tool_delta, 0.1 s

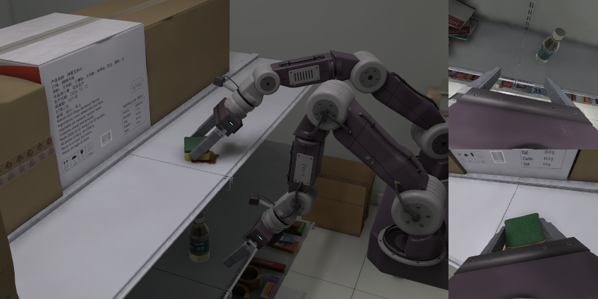R -79 631 1253, -71 71 -4, -6 -1 100, 81. L 36 879 1135, -57 78 27, 42 0 91, 110. Camera 1973, 0 45 89, 100 0 0

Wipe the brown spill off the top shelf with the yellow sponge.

R498456499506500495498 L500500500
